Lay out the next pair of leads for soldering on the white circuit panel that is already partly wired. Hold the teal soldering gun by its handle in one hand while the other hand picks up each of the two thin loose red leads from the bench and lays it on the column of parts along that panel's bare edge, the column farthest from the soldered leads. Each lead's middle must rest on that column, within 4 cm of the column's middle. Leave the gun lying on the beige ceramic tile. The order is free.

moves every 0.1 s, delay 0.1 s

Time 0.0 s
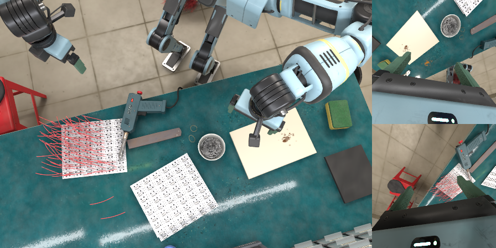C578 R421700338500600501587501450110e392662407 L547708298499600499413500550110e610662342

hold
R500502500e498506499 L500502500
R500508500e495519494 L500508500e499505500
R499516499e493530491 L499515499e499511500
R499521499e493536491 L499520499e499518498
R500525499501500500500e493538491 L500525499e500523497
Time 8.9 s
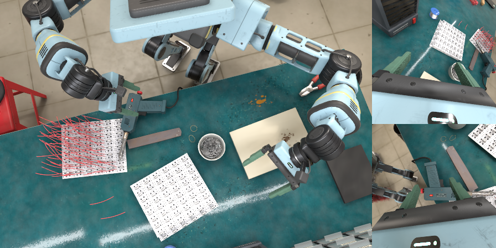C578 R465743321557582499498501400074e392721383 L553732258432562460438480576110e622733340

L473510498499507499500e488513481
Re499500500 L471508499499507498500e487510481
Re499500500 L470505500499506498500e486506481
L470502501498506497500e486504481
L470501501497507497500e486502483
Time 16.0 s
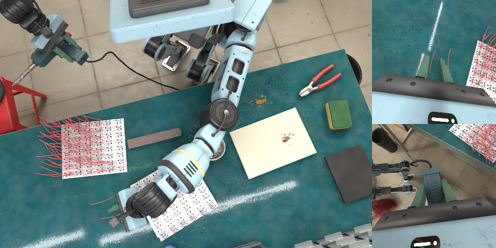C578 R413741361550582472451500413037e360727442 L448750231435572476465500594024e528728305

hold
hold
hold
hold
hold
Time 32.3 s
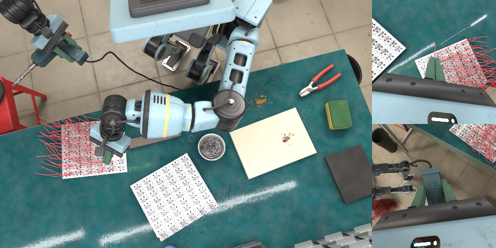C578 R413742361550582472451500413037e360727443 L442747276478580444408501538000e531715307

L505500522500483501500e488489507
L506499522500482500500e485490508
L506499523499482500500e484493508
L505500523499482500500
L506501522500483500500
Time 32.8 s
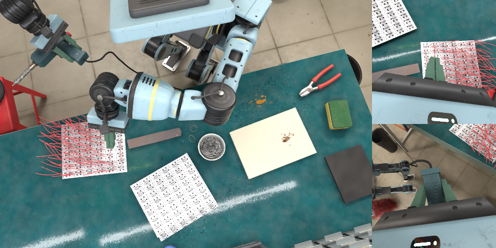C578 R413742361550582472451500413037e360727442 L445747289497579439400501505000e523711311

L505503522500485501500
L505507521499488500500
L503512518500493500500
L502514513
L501509506
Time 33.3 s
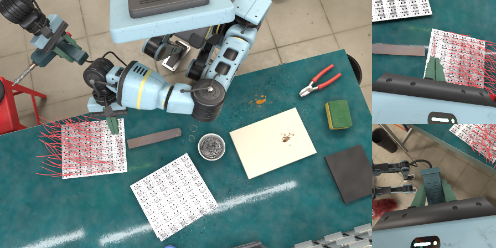C578 R413742361550582472451500413037e360727442 L447751298506579439400500491000e518712312

L500503502
hold
hold
L501507498
L501514496e501504498
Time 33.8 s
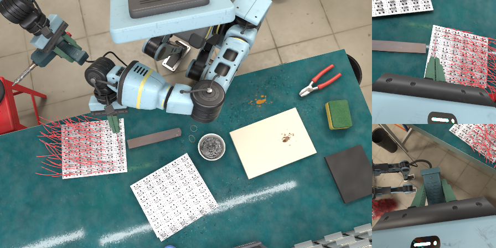C578 R413742361550582472451500413037e360727442 L447753298506579439400500491000e518714312

L501514496
L500510498
L500509499
L500508500
L500504500
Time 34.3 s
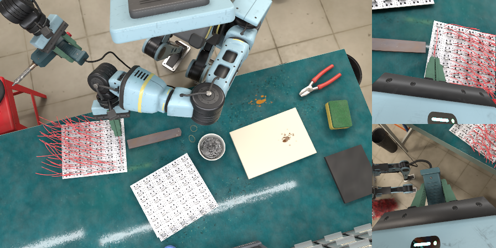C578 R413742361550582472451500413037e360727442 L447759297506579439400500491000e518716311

L500501500
hold
hold
L500500500500500500513
hold
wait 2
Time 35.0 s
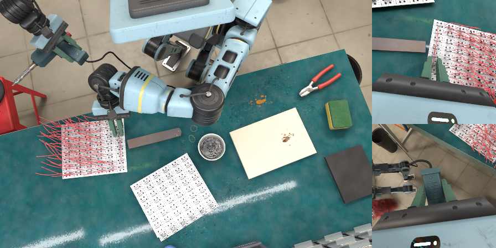C578 R413742361550582472451500413037e360727442 L447760297506579439400500491013e518716311

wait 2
L500489500
L501477500
L503469500
L506468499500501499504e506482504
L510474499501506499500
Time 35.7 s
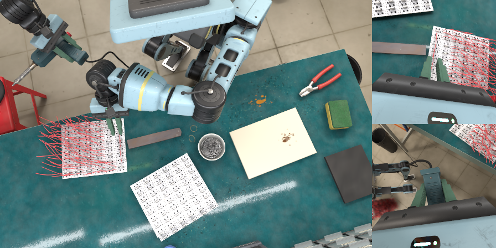C578 R413742361550582472451500413037e360727443 L448749297506579439400500491013e520710312

L514484500502511499508
L519491499502514498500
L522494499503516497505
L524496499503517497500
L525497499503517497505
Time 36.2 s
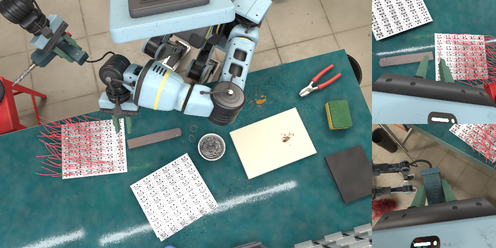C578 R413742361550582472451500413037e360727443 L458742297494581442401503516027e536709308

L525497500504517497500
R501499499 L525497500504517497505e538502496
R509500495500497501500 L525498500503517498500
R518501490500494501500 L525497500503516498505
R529501483500492500500 L526497499504516497500
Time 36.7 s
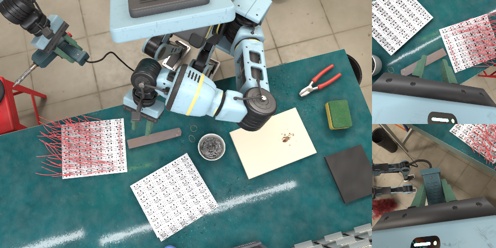C578 R416742359551582474454500411037e360726438 L471740297479585451412506547042e557712305

R538501478500489500500e508493460 L526497500504517497505
R543502475500488501500e512491455 L526498500503517497500
R544502475500488501500 L526497500503517497505
R544502475500487500500 L526497501503517497500
R544502475499487500500 L526497500503517498506
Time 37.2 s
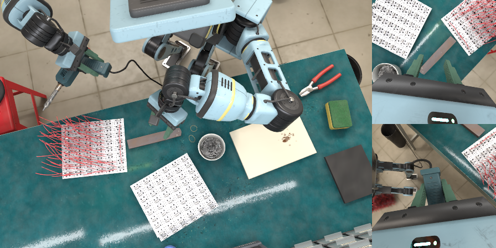C578 R437743347555582486474501403037e368723413 L486739297470589465432507573052e575717307

R544502475499488500500e526495456 L526497500504517497500
R543502475499488500500 L526497501504517497505
R543502475499487500500 L527497501503517497500
R543503475500488500500 L527497500503517497505
R541508476500488500500 L527497501503517497500
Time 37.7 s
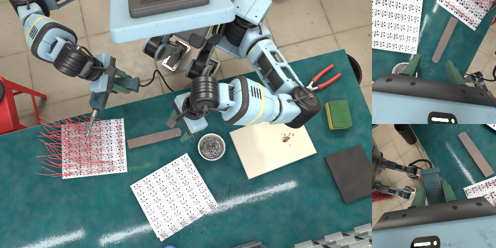C578 R462745333557582500499501400037e386722388 L501737297465592481460504592068e589722312

R537514479499489501500 L526497501503516497503e519505509
R526524484499494501500 L523498500503514498500e514502508
R516531490 L519498500503512498500
R508528494 L512499501502508498500
R504521497 L506499500501504499500
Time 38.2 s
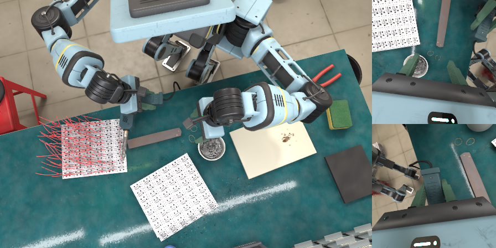C578 R477757324556582507512501401037e398729378 L513736298466594495486500599071e596724315

R501515499e498505501 L503499500
R500512501500500500531e497502502 L501500500
R499507500e498502501
hold
hold
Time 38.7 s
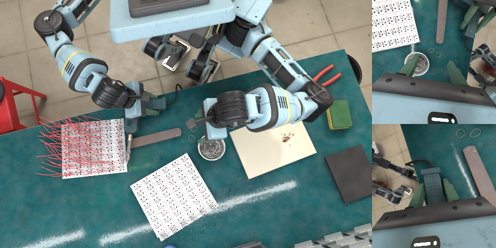C578 R478763324557582507512501401060e397731378 L514736298466594496488500599071e596724315

hold
hold
hold
hold
hold
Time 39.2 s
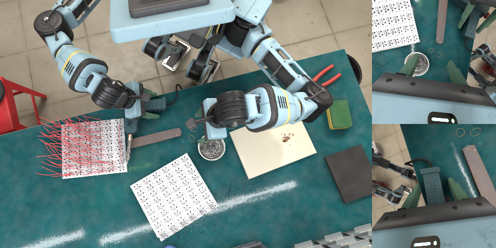C578 R478763324557582507512501401068e397731378 L514736298466594496488500599071e596724315

R494491500
R488482499
R484476498
R481474499
R478474504
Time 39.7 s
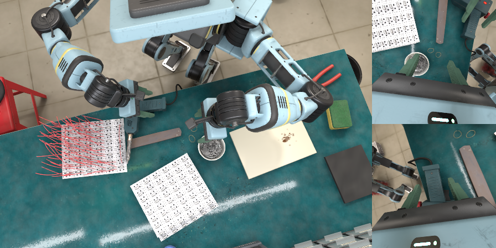C578 R472755323557582507512500401068e395727380 L514736298466594496488500599071e596724315

R474477510
R469481519
R465485525 L498500501
R463486528e471495530 L491502507
R463487529 L483504515
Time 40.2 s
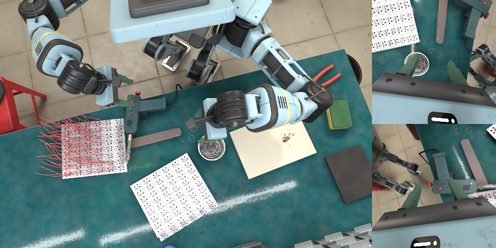C578 R454744334557582507511500401068e383723392 L512736299466594496488500599071e595724315

R463487530 L474506523
R464488529 L466508529
R463487529 L461509532e473491488
R464487529 L462509532e470489489
R467488527 L464508531e469489490
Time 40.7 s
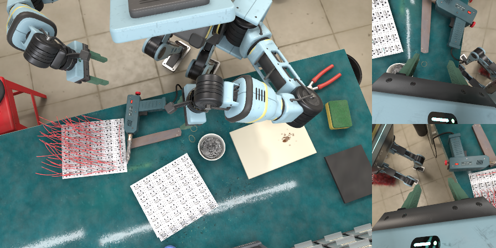C578 R435737348557582507511500401068e370723409 L496740313466594496488500599071e582720309

R471490523 L467508528
R479493517e492499519 L475506521
R487496511e495497514 L484504514
R495498505 L493502506
hold
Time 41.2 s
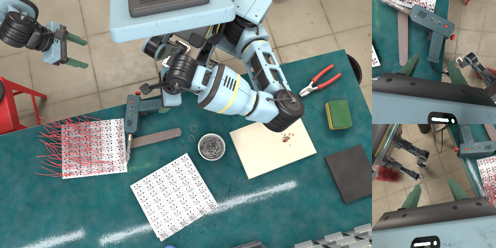C578 R423733358557582507511500401068e366723418 L482743324466594496488500599071e570716306

L500500500
hold
hold
hold
L499504500499501503500
L498509500499501507500
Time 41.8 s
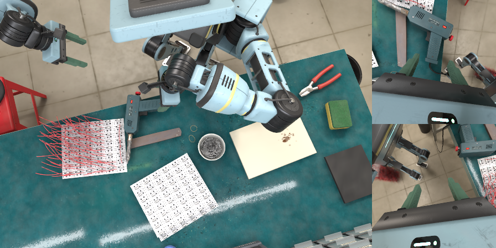C578 R423733358557582507512501401068e366723418 L482743324466594496488500599071e571717306

L497514500499501510500
L495518501499502512500
L494519501499502510500
L492519500500501506500
L490520500
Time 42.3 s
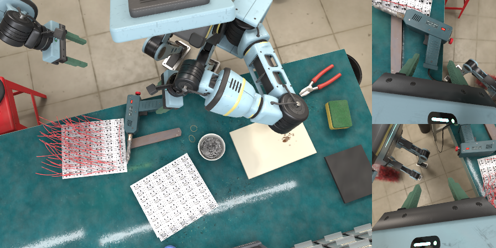C578 R423733358557582507512501401068e366723418 L479752325450586495491500600071e578726306

L489520500
L490518499
L492513499
L496507500
L499503500
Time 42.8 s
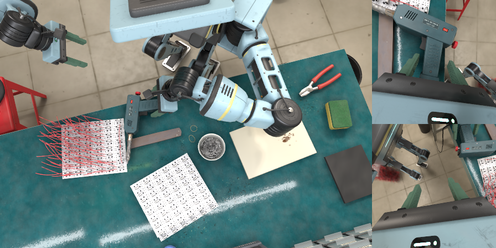C578 R423733358557582507512501401068e366723418 L474762324449586496491500600071e574730304

hold
hold
L500499500500500500460
L500499500500500500460
L500500500499500500460
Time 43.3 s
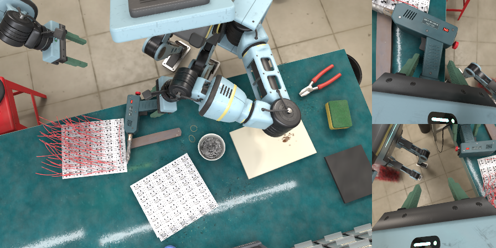C578 R423733358557582507512501401068e366723418 L474762324449586496491500600057e574730304

L500500500499500500460
L500500501500500500460
L499500501501500500490
L499500501501501500490
L500501500500501500490
